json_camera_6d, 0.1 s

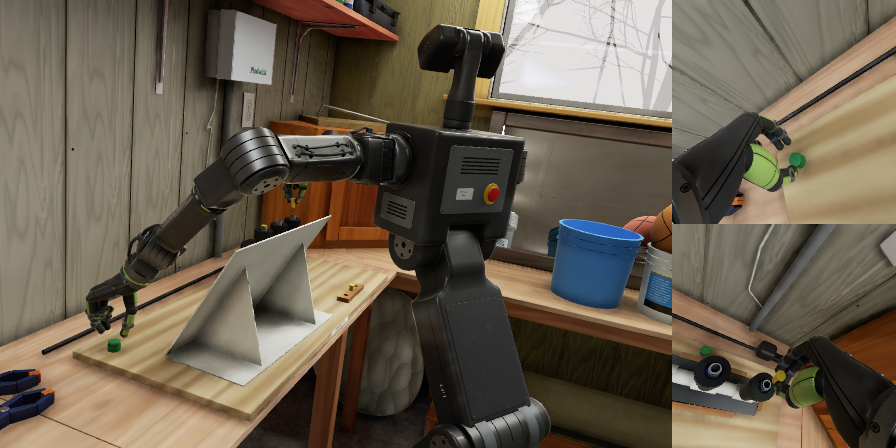R -133 -77 1699, -11 96 24, -83 -23 52, 3, tips 15 37 123, 24 61 125, 6 50 124, -10 41 61, -21 40 55. L -454 213 1089, -12 96 24, 95 18 -24, 32, tips 14 -23 124, 23 -70 126, 6 -70 125, -10 -40 66, -21 -39 60. Base. Camera 584, 12 -96 -24
{"right": {"position": [-0.133, -0.077, 1.699], "rotation": [-0.552, 0.140, -0.822, -0.826, -0.226, 0.516], "gripper": 0.003, "thumb": [0.015, 0.037, 0.123], "index": [0.024, 0.061, 0.125], "middle": [0.006, 0.050, 0.124], "ring": [-0.010, 0.041, 0.061], "little": [-0.021, 0.040, 0.055]}, "left": {"position": [-0.454, 0.213, 1.089], "rotation": [0.271, -0.197, 0.942, 0.955, 0.178, -0.237], "gripper": 0.032, "thumb": [0.014, -0.023, 0.124], "index": [0.023, -0.070, 0.126], "middle": [0.006, -0.070, 0.125], "ring": [-0.010, -0.040, 0.066], "little": [-0.021, -0.039, 0.060]}, "base": [0.000, 0.000, 0.000]}

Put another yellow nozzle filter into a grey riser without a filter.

{"right": {"position": [-0.131, -0.076, 1.699], "rotation": [-0.549, 0.067, -0.833, -0.820, -0.240, 0.520], "gripper": 0.001, "thumb": [0.015, 0.038, 0.123], "index": [0.023, 0.059, 0.124], "middle": [0.006, 0.050, 0.124], "ring": [-0.010, 0.041, 0.061], "little": [-0.021, 0.040, 0.056]}, "left": {"position": [-0.454, 0.213, 1.089], "rotation": [0.271, -0.197, 0.942, 0.955, 0.178, -0.238], "gripper": 0.032, "thumb": [0.015, -0.023, 0.124], "index": [0.023, -0.071, 0.126], "middle": [0.006, -0.071, 0.125], "ring": [-0.010, -0.040, 0.066], "little": [-0.020, -0.039, 0.059]}, "base": [0.000, 0.000, 0.000]}
